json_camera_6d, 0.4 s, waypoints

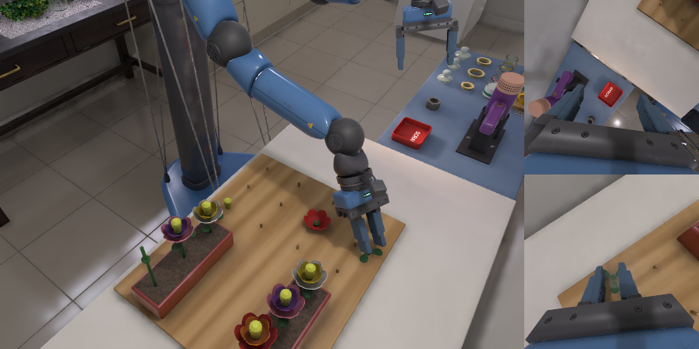R 222 139 801, 29 94 18, -88 33 -33, 26. L 373 -260 907, 17 85 50, -96 2 29, 94. Base. Camera 711, 0 -71 -71
{"right": {"position": [0.222, 0.139, 0.801], "rotation": [0.374, 0.061, -0.926, -0.882, 0.331, -0.335], "gripper": 0.026}, "left": {"position": [0.373, -0.260, 0.907], "rotation": [-0.234, 0.531, -0.815, -0.957, 0.024, 0.291], "gripper": 0.094}, "base": [0.000, 0.000, 0.000]}

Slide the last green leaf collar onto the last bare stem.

{"right": {"position": [0.223, 0.149, 0.812], "rotation": [0.368, 0.058, -0.928, -0.882, 0.336, -0.329], "gripper": 0.026}, "left": {"position": [0.373, -0.260, 0.907], "rotation": [-0.234, 0.531, -0.815, -0.957, 0.024, 0.291], "gripper": 0.094}, "base": [0.000, 0.000, 0.000]}
